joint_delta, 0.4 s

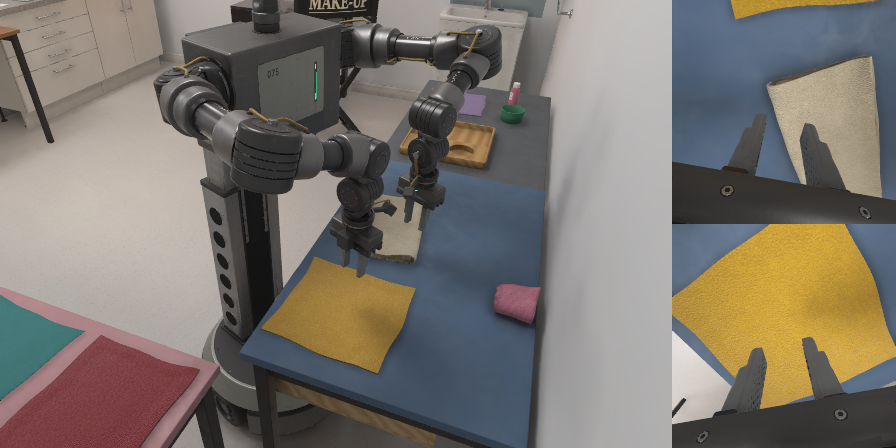R joints 97 19 -110 113 -71 1 -85, 448 -135 947, -4 0 -100, 100 -5 -4, 37. L joints 99 14 -114 110 -66 3 -88, 454 108 947, -3 0 -100, -100 4 3, 34. Torso joints 790. Base. Camera 957 -794 1668, -52 62 -59, 75 66 2

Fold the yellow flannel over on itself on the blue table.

R501499501502499500503500 L500502500504500498502500 B523498400
